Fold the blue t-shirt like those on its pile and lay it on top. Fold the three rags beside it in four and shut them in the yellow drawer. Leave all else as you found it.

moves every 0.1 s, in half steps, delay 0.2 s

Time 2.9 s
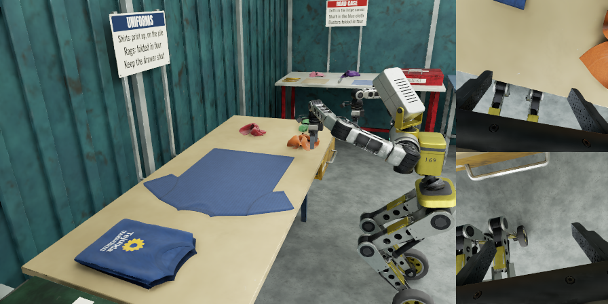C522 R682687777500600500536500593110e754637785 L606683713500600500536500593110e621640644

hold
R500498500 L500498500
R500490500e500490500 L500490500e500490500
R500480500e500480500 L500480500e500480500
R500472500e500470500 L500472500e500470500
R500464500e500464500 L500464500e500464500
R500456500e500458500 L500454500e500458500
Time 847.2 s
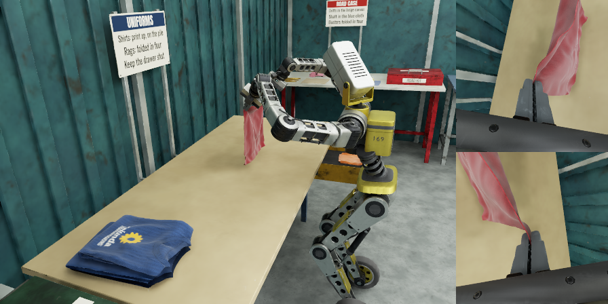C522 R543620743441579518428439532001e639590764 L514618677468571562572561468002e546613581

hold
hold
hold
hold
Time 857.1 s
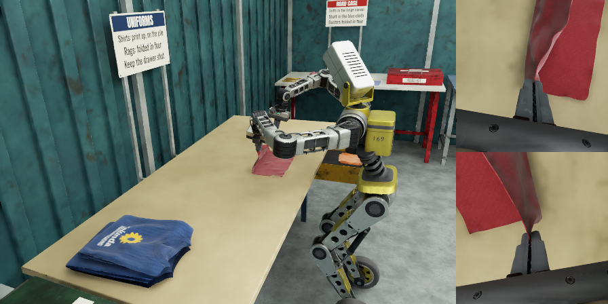C522 R558672736479598504410479539001e631605769 L529669670499589546589521460002e546629575

R527510489502500498500 L529510487
R527510487 L529510487498500500500
R527512487 L529512487
R525514489 L527516489498500500500
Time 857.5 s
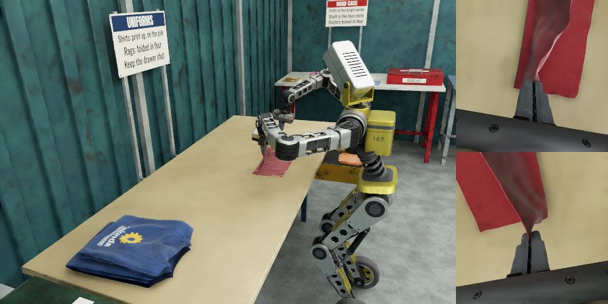C522 R563674734480598505410480539001e634605770 L535672667499589545589521460002e548630572

R523518492502502500500 L525520489496500500500
R521522492 L523522490
R521522490e502500500 L521524490496500500500
R521522490 L523524490
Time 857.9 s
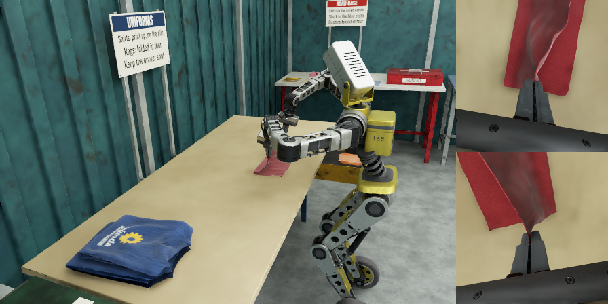C522 R568678732480598506411479540001e635606771 L541676665499590543589521460002e549631569

R521520490 L523522490498498502500
R521522492502500498500 L523522490496498502500e503498492
R521522492 L521524490
R517522492 L517524492496500500500
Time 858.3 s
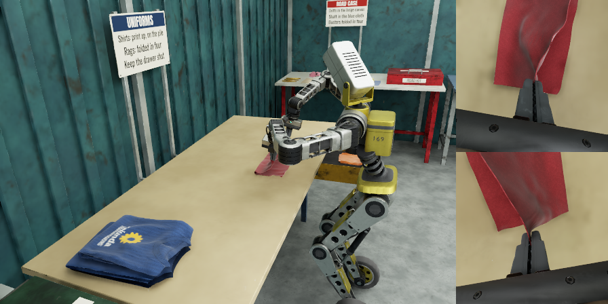C522 R573682730480598506411479540001e636606771 L546681662497591541589521460002e550632568

R513522493 L516524494496500500500
R512524495 L514524495496498502500
R512524495502500500500 L514526495496498502500
R512522495 L516526494494500501500
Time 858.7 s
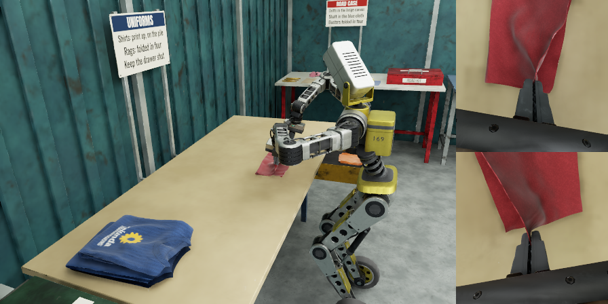C522 R576687728481598507410479539001e635608772 L549686661496592539589521460002e550633567

R512520495502500498500 L514524495496500500500
R508514497 L508514495
L502504498
L500500500498500500500
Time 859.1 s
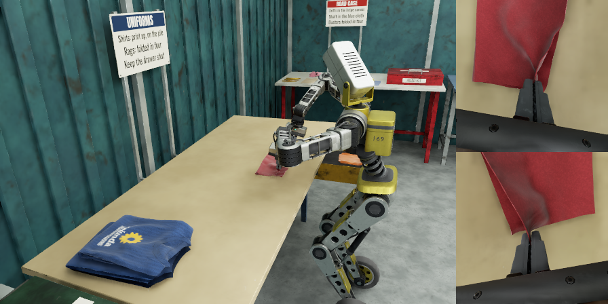C522 R578692727481598508410479539001e634610772 L552691660495593537589521460002e550635568

hold
hold
R500504500 L504504498498498500500
R502508500498500498500 L508510497496498500500
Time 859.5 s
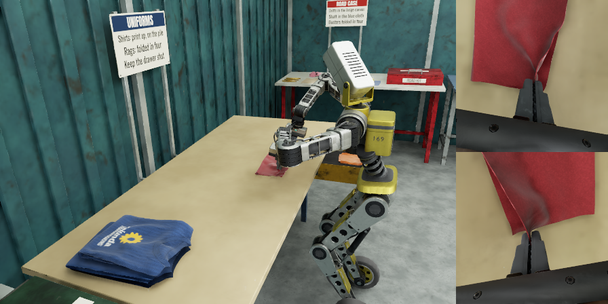C522 R579692727481598508410480539001e634610772 L552691660495593536589521460002e549635568

R502512500 L510512497494498501500
R502512500500500496500 L510512495494498501500
R500510498 L512512495494500501500
R500510498498500498500 L512514495494500501500
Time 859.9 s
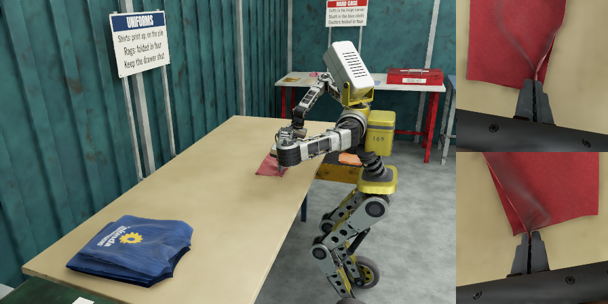C522 R579694727483598508410481540001e633611772 L553693659493594532590520461002e548636570

R502512498 L510514497492498501500
R504514500e496502498 L508514497490498501500
R502514498e491498495 L506514497490498503500
R502512498e494502497 L506512495492498503500
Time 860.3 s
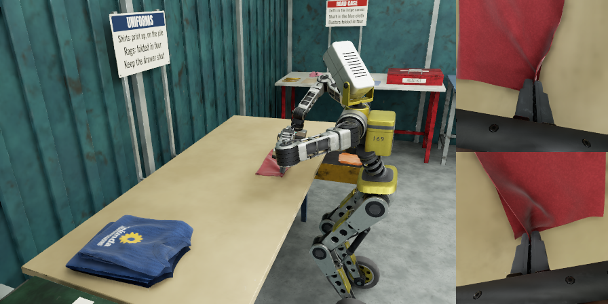C522 R579696727484598507410482540001e632612772 L556696658493596527590518460002e547636573

R502508500 L506508497
L502502500498500500500
hold
hold
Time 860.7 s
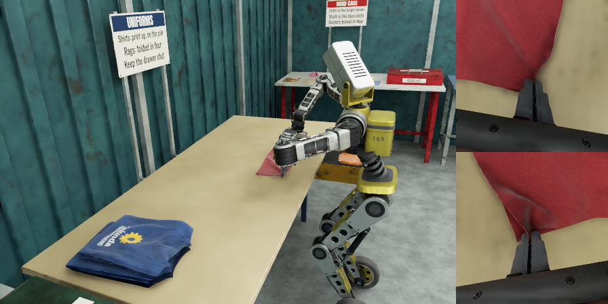C522 R579698727483598507410482540001e632612772 L557698658491597523590518460002e546637575

R506500497497500492512 L506502497493500493512
R511500493494500484520 L512504495487500487520
R513500493494500482500 L514504495485500487500
R515500492495500486500 L513502493485498491500
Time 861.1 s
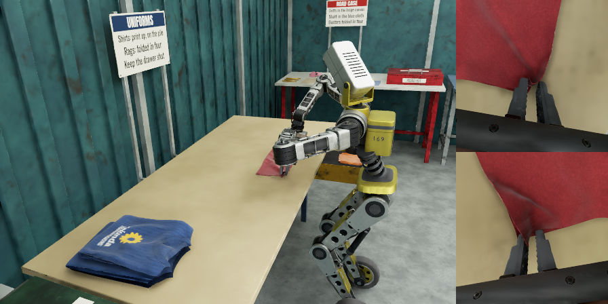C522 R581698726489599505409488540021e631612771 L558698657496598518591512460022e545637577

R517500492497500490500 L515502492489498493500
R519502492497502494500 L515502492493500495500
R521502492498500496500 L515502490
R521500492498500496500 L517500490498500496500
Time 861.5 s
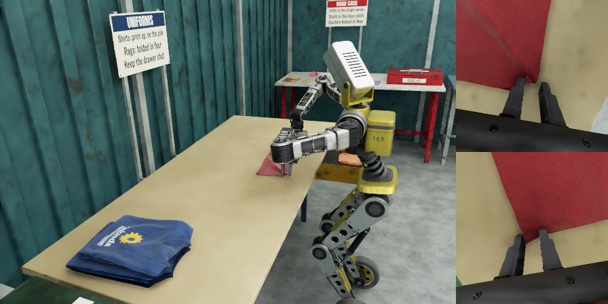C522 R584698724497600502409496541021e631612771 L561698656501599510592503460022e544637580

R521500492499500494500 L517500490498500496500
R517498492498500496500 L515500490498500496500
R513488493 L509490493498500496500e500488500
R508478495496500500503 L506478495497500494503
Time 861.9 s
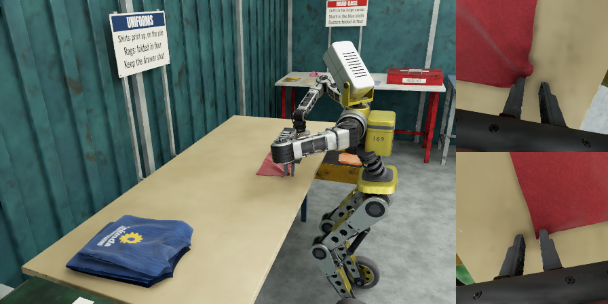C522 R589698723500600500409500541021e632613772 L564698654503600509591500460022e544637579

R504474498496500500500 L504472496497500494500
R502474498496500502505 L502474496498500496500
R498476498496504500500 L492476501498504500500
R490480501498508500500 L484480506500508502504
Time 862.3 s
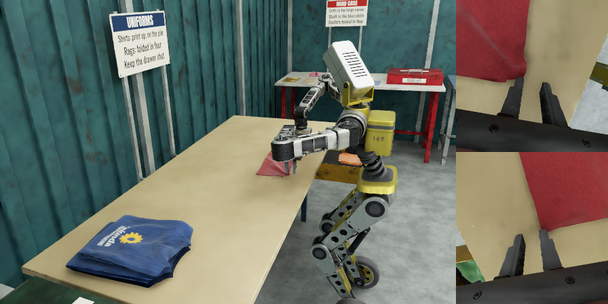C522 R590693722499600498409500541027e635611773 L565693653507600507591496460025e544633579

R486484503500510500500 L481484508500510502500
R488484503500510500504 L479484508500510502500
R488484503498510500500 L479484508500510502500
R488484503498510500500e499486494 L481484508500510502504
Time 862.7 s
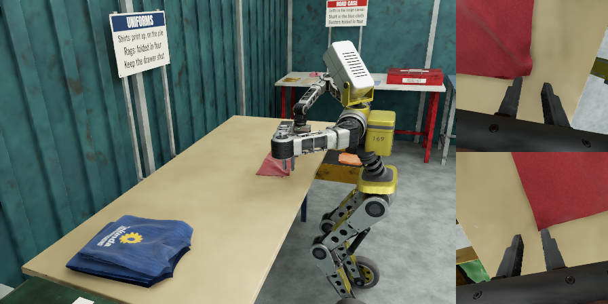C522 R588689722499600497411500546030e636610773 L561689654506600506589498454029e544632580

R488484503500510500500e497486494 L481484508500510502500
R488484501500510500505 L480484506500510502500
R488484503500510500500 L479484506500510502500
R486482503500510500500 L479484508500510502505
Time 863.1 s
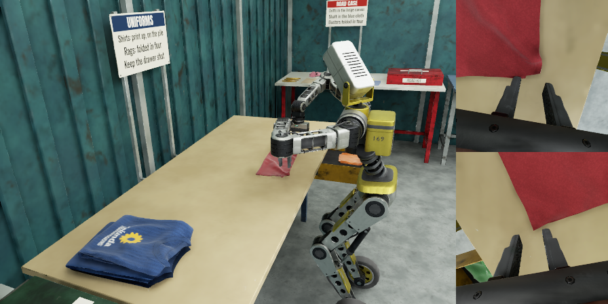C522 R585686723498600496415501553035e636608772 L557686656505600506585499447033e544630581

R486484503498510500500 L481484508502510502500
R488484503498510500504 L481484508502510502500
R488484503500510500500 L480484506500510502500
R488484501500510500500 L482484506500510502500
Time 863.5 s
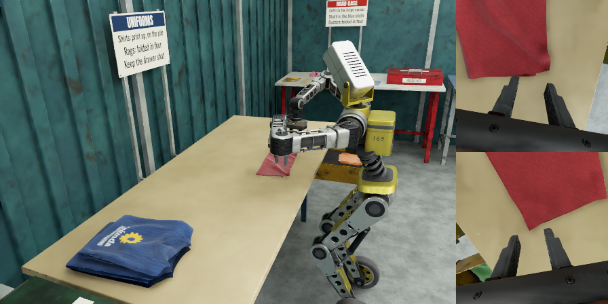C522 R582682724498600495420501559039e636607771 L553682657504600507581500441038e543629582

L488490505
L496496502500502502503
R500500500
hold
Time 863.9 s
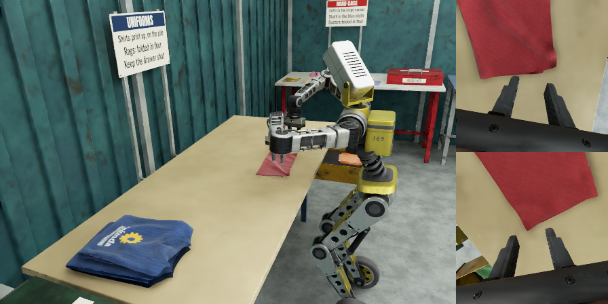C522 R581680724498600495422501563039e635606771 L550680658503600506578501437041e543628583

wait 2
R495502486500514500503 L488504503500514500500
R489504471500530500500 L479506508500528500503
R484506465502536500500 L473506509500534500500
R486504465502534500505e465482475 L473506511500534500500
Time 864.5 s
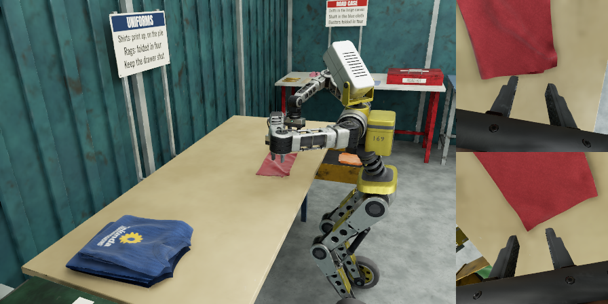C522 R580680722497600496427501568039e633605769 L549680659503600506573502432043e543628584

R486504465500534500500e467482473 L475506511500534500500
R486504465500534500500 L475506509500536500500e497494512
R486504465500536500500 L475506509500536502500e497494512
R486504465500536502503 L475506511500534502504e496504517
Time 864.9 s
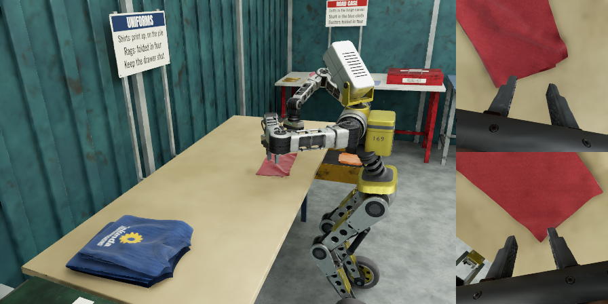C522 R577681714497600498447500585044e625602764 L543682661505600505553501415044e542629586

R486504465500534502500 L475506511500534500500e496504519
R486506465500534500500 L475506509500534500500e497500512
R486506465500534500500 L475506509500534502500e497506512
R486502465502534500503 L475504509500534502503e497504514
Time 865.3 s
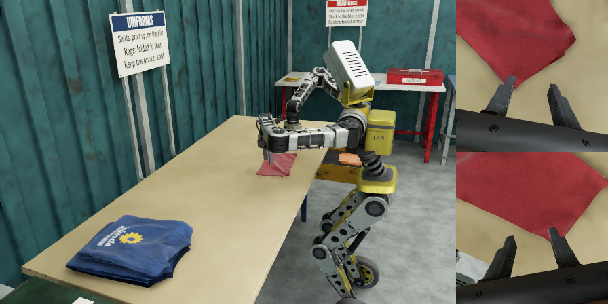C522 R574682707496600499471500596047e618599758 L538683663506600503530501404048e541629590

R486504465502534500500 L475506509500534500500
R486504465500536502500 L473506509500536500500
R486504465500536502500 L475506511500536502500
R486504465500532500500 L477506510500532502500
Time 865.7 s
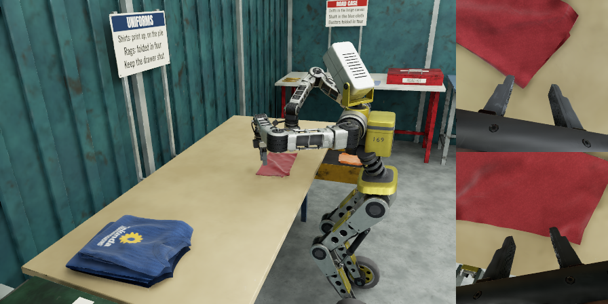C522 R571683699496600502496498600050e612598750 L532684665506600502504502400051e541630593

R484510457500524500500e466496457 L485508508500524500500
R479514450502516500503e461500450 L492512503500514500503
R477514446502510500500e461506448 L498514502502510500500
R476514444500508500500e465512449 L500514502502510500500
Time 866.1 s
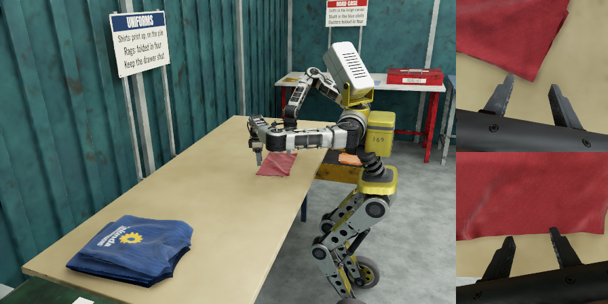C522 R567685691496600503518498598050e604597741 L528686667506600500483501402051e540630596

R479514446500510500500 L500512502502510500500
R479514446500510500500 L500512502502510500500
R476514444500510500500 L498512502502510500500
R477514446502510500500 L498512502500510500500
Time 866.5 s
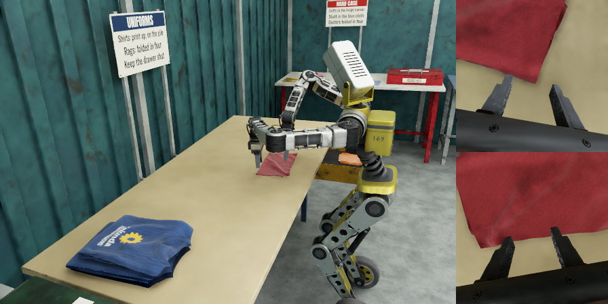C522 R562688679497600504525497597053e597600730 L528689667506600501475503403054e540632596

R479514446502510500500 L498512502500510500500
R478514444500510502503e482516441 L500512502502510500503
R476514444500510502500e484518441 L500512502502510500500
R477516450500508500500e483530453 L500514502500508500500
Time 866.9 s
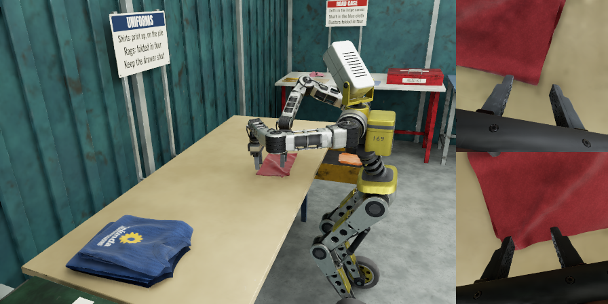C522 R557691667497600506533496594053e592605718 L528691668506600501468503405054e540633597

R487520469500504500500e486534477 L500518502500504500500
R497524490e489530495 L500522502
R500516500 L500516500
hold
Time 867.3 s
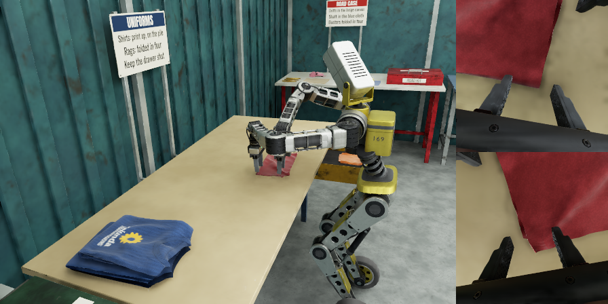C522 R554695658497600506537495593056e589611711 L528695668507600502464504407057e540635597

hold
hold
R496508500 L498508498500502500500
R496516500500502500500 L496514496
R498512500 L496512496
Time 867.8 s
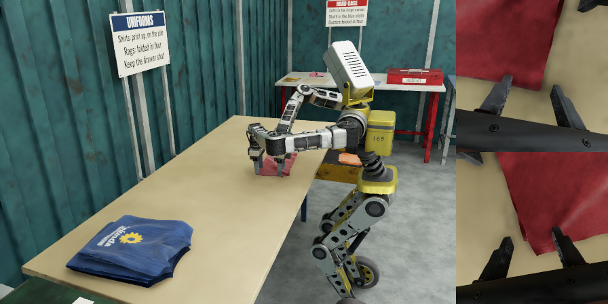C522 R554696658497600506537496593056e589612712 L528696668507600502464504407057e540636597

hold
R500500500
hold
hold
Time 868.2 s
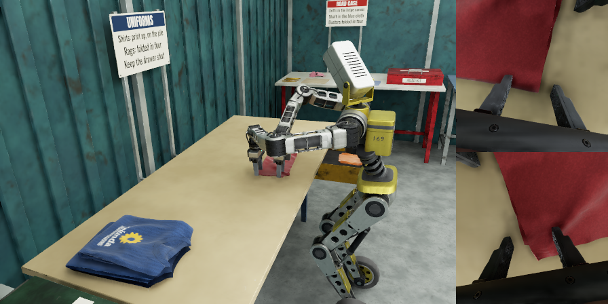C522 R553698658497600506538496592056e588613711 L527698667507600502463504407057e540637597

R500504500 L500504502
R500508500 L500508502
R500510500 L502512500
R500510500 L502512500
R500510502 L502512500
R498508502 L500510500
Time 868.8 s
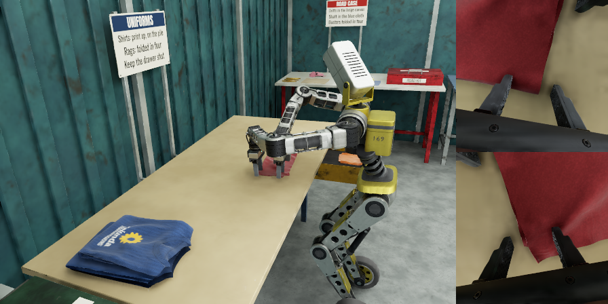C522 R553700658497600506538496592056e588614711 L527700668507600502463504407057e541638597

R498510502 L500512500502500500500
R498512502
hold
hold
